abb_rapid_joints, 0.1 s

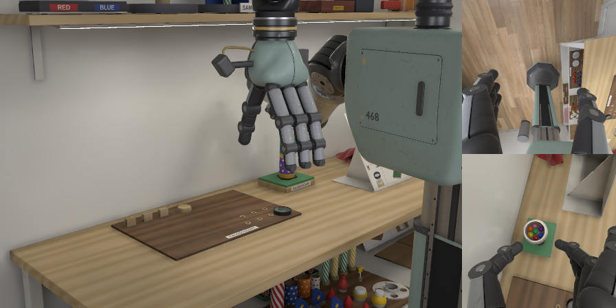R joints -40 46 99 61 74 -96 76, -240 -859 252, -47 -27 -84, -49 87 0, 52, tips 0 -36 140, 23 104 128, 0 34 142, -23 55 152. L joints 145 20 -120 104 -71 47 -102, 476 100 448, 0 0 -100, 0 -100 0, 126, tips 0 76 145, 23 -74 147, 0 -74 147, -23 -74 147. Torso joints 774. Base. Camera 911 734 634, -49 -84 -25, -87 50 0
T_ROB_R: MoveAbsJ [-39.6,45.9,99.0,60.5,74.3,-95.9,75.5], vmax, fine, tool0;
T_ROB_R: g_MoveTo 51.6;
T_ROB_R: Set_thumb [0.0,-35.8,140.5];
T_ROB_R: Set_index [23.0,103.5,128.1];
T_ROB_R: Set_middle [0.0,33.5,141.8];
T_ROB_R: Set_ring [-23.0,54.9,152.3];
T_ROB_L: MoveAbsJ [144.6,20.4,-119.6,103.9,-71.1,47.2,-102.1], vmax, fine, tool0;
T_ROB_L: g_MoveTo 126.1;
T_ROB_L: Set_thumb [0.0,75.7,144.9];
T_ROB_L: Set_index [23.0,-74.0,146.6];
T_ROB_L: Set_middle [0.0,-74.0,146.6];
T_ROB_L: Set_ring [-23.0,-74.0,146.6];
Set_torso [774.4];
Set_base [0.0,0.0,0.0];

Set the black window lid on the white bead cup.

T_ROB_R: g_MoveTo 60.3;
T_ROB_R: Set_thumb [0.0,-41.4,144.0];
T_ROB_R: Set_index [23.0,103.6,128.0];
T_ROB_R: Set_middle [0.0,38.6,144.8];
T_ROB_R: Set_ring [-23.0,35.9,153.7];
Set_base [-0.1,-0.1,0.0];
